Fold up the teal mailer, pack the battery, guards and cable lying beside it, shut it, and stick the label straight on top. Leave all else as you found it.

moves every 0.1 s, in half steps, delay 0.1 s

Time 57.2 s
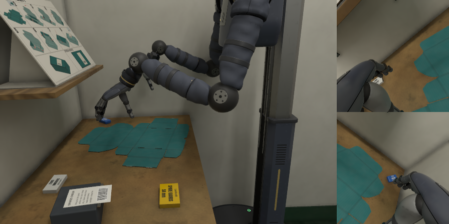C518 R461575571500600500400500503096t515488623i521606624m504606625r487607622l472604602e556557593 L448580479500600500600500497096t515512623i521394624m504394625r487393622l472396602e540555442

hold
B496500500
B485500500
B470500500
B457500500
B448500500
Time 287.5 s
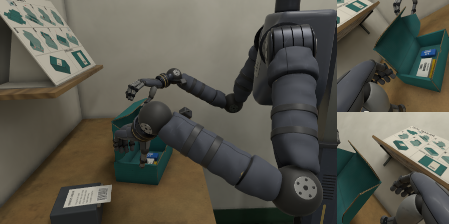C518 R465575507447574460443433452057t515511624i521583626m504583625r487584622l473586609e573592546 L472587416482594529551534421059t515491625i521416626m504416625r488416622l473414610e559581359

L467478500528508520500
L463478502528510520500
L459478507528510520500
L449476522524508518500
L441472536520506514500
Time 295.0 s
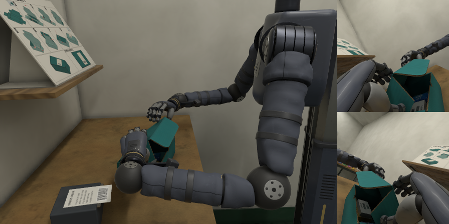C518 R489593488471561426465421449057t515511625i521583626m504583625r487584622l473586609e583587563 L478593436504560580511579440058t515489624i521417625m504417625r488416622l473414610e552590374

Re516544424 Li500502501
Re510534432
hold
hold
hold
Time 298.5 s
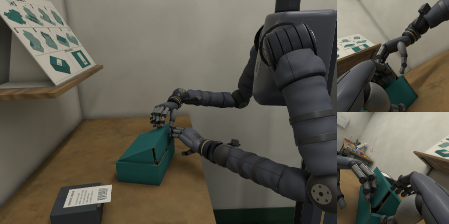C518 R493598488481576438460436434058t515511625i521584626m504583625r487584622l473586609e584590558 L507609474447561558541579454057t515489624i521417625m504417625r487417621l474415609e582588367

hold
hold
R501502498502502501500i500498500 L512474493t500495500i500504500m500504500r500504500l498504500
R502504496503502499500 L527442484i500505500m500505500r500505500l499505500
R505506498507500499500i500497500 L528422478t500495500i500505500m500505500r500505500e659498594
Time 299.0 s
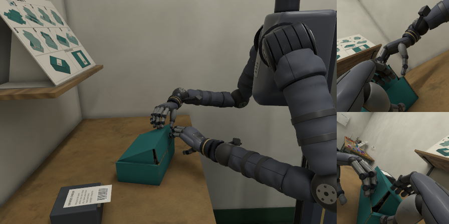C518 R493598488481577440459438433058t515511625i521584625m504583625r487584622l473586609e584590558 L511601472447561559541579454050t515485624i521421625m504421626r487421621l472419609e596588373

R509512500510500498500 L521416470t500498500i500501500m500501500l500503500e616488582
R507514499512500497500 L494438471500496500500t500494500i500503500m500502500r500502500l500502500e550494544
R504514497511500496500 L463468476502492501500t500499500i500501500e497508516
R503512499510500498500i500496499 L446484479501488503500t500494499i500504499m500503499e469518505
R504512500510498498500 L443488480501486503500t499501500i500501500m500501500e468520511
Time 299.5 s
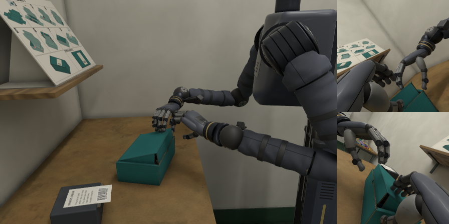C518 R495601488482583447458445428058t515511625i521584625m504583625r487584622l473586609e584589560 L505590465444561556543579456042t516481624i521424625m504423625r487423621l472421609e608588384

R504514500507498499500 L443490480501486503500e470520517
R504516500504500500500i500496500 L441494479503486504500i500499500e471520519
R504516500 L441496476503486504500i500499500e473520525
R503516499503500499500 L441496474501484503500e477518534
R503516499503500499500i500498501m500498500 L443494475500484504500e479518539
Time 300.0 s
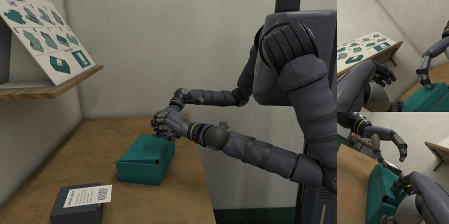C518 R496605488483585450458448426057t515511625i521581625m504584625r487584622l473586609e584589560 L489588458435558548546581464043t515482624i521424625m504424625r487423621l472421609e600594390

R503514499502500501500 L444494473500484504500e479516539
R503512499504500502500 L445494472501482503500e477516540
R501512498m500497500 L446496470501482503500e477514540
R501512498i500501500 L441494456502478505500e477514544
R501510498503500499500 L434490438501470507500e479512554
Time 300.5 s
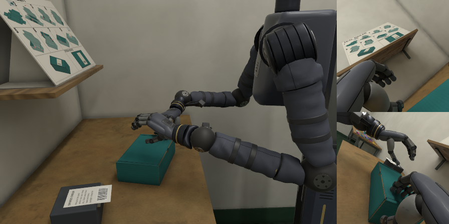C518 R496608488482586452459449425057t515511625i521581626m504584625r487584622l473586609e585589560 L473586449425555537548583473044t515482624i521424625m504424625r487423621l472421609e593598401

R502510501i500502500m500497500 L443488424501464507500e486508553
L458490416503462508500e496502540
R500496500504498497500 L474490410503462508500e504500529
R496474500508498497500m500494501 L484488408503464508500e507498532
R488462501515496496500m500495500 L498488406501464507500e515496543
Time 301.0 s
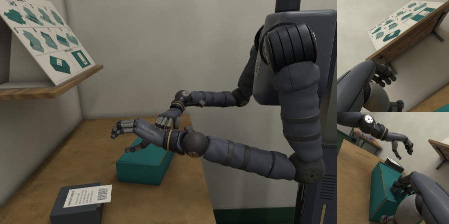C518 R496606488483587454459451423056t515511625i521582626m504582625r487584622l473586609e583588561 L462583425413549511548587492044t515482624i521424625m504424625r487423621l472421609e592599411

R482466505523494493500m501500500 L518488402501462507500e524492547
R480476508530494492500m500502500 L537502404503466508500e540488528
R479478508533494491500m500503500 L548522412502472510500
R480478506533494491500 L539548437500480509500
R480480506530492492500 L515572469498490508500e523492433
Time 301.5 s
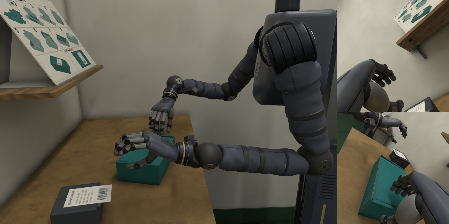C518 R491600491491597479461477411057t515511625i521582626m504583625r487584622l473586609e567580563 L470586400410542487542591506044t515482624i521424625m504424625r487423621l472421609e602596412

R479482508530492492500 L497588492499496506500e497496412
R476484508532494493500 L492592498499498506500e482498421
R479482508532494493500 L494566499e480500453
R481482507530492492500 L498528499e490502484
R480482508530492492500 L500504500e498500499
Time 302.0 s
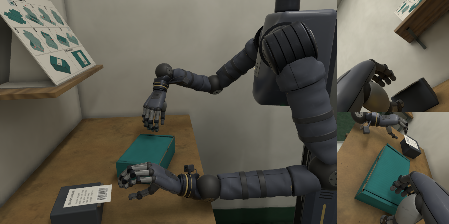C518 R486595494499600508467507406057t515511625i521582626m504583625r487584622l473586609e550570560 L469605399409538485537593506044t515482624i521424625m504424625r487423621l472421609e600595397

R480482508530494492500 Le499500502
R485486504525496494500
R493494501 L500500500
hold
hold
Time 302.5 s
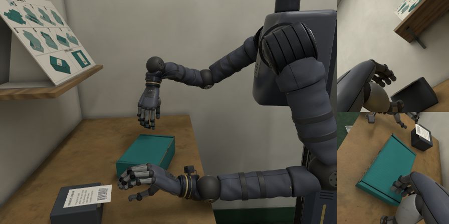C518 R483592496503597525471525408057t515511625i521582626m504583625r487584622l473586609e542564556 L469605399409538485537593506044t515482624i521424625m504424625r487423621l472421609e600595397

hold
hold
hold
L498500499
hold
hold
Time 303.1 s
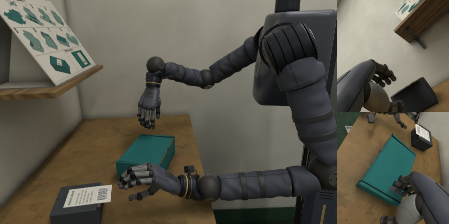C518 R483592496502597525471524408057t515511625i521582626m504583625r487584622l473586609e542564556 L469604399409538485537593506044t515482624i521424625m504424625r487423621l472421609e600595397

hold
L479502497t500495500i500505500m500505500r500505500l500505500
L457504493
L451504492m500505500r500505500l500505500
L457502493t500496500i500504500m500505500r500505500l500505500
